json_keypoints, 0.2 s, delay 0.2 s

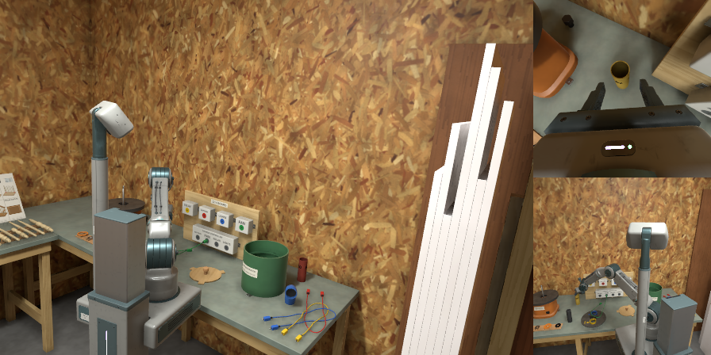R 690 434 145, 62 26 -74, 40 -92 0, 63. Base. Camera -1053 -821 892, 91 34 -22, 37 -93 8
{"arm": {"points": [616.5, 402.2, 234.2, 674.0, 471.6, 144.8, 706.8, 395.7, 145.1]}, "base": [0.0, 0.0, 0.000]}

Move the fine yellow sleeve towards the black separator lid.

{"arm": {"points": [619.7, 405.4, 230.3, 677.6, 475.5, 141.7, 710.3, 399.5, 141.6]}}
